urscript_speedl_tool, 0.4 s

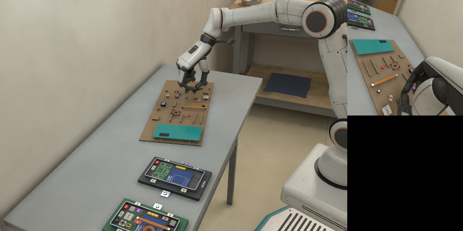R 49 658 1118, 4 100 -8, -93 1 -37, 0, tips 25 54 154, 26 79 156, 9 63 97, -14 58 86, -30 57 78. Base. Camera 706, -3 57 82, 100 5 0

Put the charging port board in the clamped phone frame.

speedl(in_tool([0.130, 0.053, -0.002, -0.06, -0.01, 0.69]), a=5)
rq_move(255)
set_thumb([0.000, 0.000, 0.000])
set_index([0.000, 0.000, 0.000])
set_middle([0.000, 0.000, 0.000])
set_ring([0.000, 0.000, 0.000])
set_little([0.000, 0.000, 0.000])
set_base([0.000, 0.000, 0.000])
